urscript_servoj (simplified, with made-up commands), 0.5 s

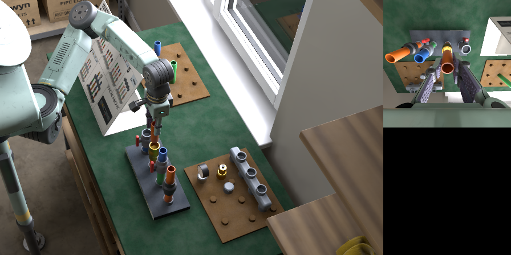R joints -50 112 66 121 58 97 103, 562 -110 998, 0 0 -100, 2 100 0, 24. Torso joints 611. Base. Camera 121 -1113 2431, 30 53 -79, 91 -40 8
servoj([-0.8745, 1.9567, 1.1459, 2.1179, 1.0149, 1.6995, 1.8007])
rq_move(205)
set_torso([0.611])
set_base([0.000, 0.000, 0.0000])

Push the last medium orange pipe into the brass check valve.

servoj([-0.8754, 1.9233, 1.1993, 2.1666, 1.0683, 1.6573, 1.7844])
rq_move(255)
